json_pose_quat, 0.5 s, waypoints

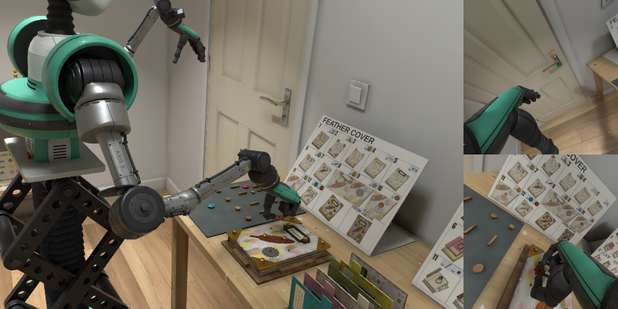R 461 -384 58, 0 1 -100, 98 -22 -1, 12, tips 18 27 107, 17 65 108, 6 44 63, -10 41 57, -22 42 51. L 537 259 383, 0 0 -100, -100 0 0, 96, tips 15 12 123, 21 -106 124, 4 -106 125, -13 -107 122, -28 -104 102. Base. Camera -260 -1100 651, 56 74 -38, 81 -58 7
{"right": {"position": [0.461, -0.384, 0.058], "rotation": [0.004, -0.781, -0.624, -0.001], "gripper": 0.012, "thumb": [0.018, 0.027, 0.107], "index": [0.017, 0.065, 0.108], "middle": [0.006, 0.044, 0.063], "ring": [-0.010, 0.041, 0.057], "little": [-0.022, 0.042, 0.051]}, "left": {"position": [0.537, 0.259, 0.383], "rotation": [0.001, 0.707, -0.708, -0.001], "gripper": 0.096, "thumb": [0.015, 0.012, 0.123], "index": [0.021, -0.106, 0.124], "middle": [0.004, -0.106, 0.125], "ring": [-0.013, -0.107, 0.122], "little": [-0.028, -0.104, 0.102]}, "base": [0.000, 0.000, 0.000]}

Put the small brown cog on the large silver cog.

{"right": {"position": [0.370, -0.461, 0.057], "rotation": [0.007, -0.781, -0.624, 0.002], "gripper": 0.000, "thumb": [0.019, 0.041, 0.100], "index": [0.020, 0.051, 0.101], "ring": [-0.010, 0.042, 0.056]}, "left": {"position": [0.537, 0.259, 0.382], "rotation": [0.001, 0.707, -0.707, -0.001]}}
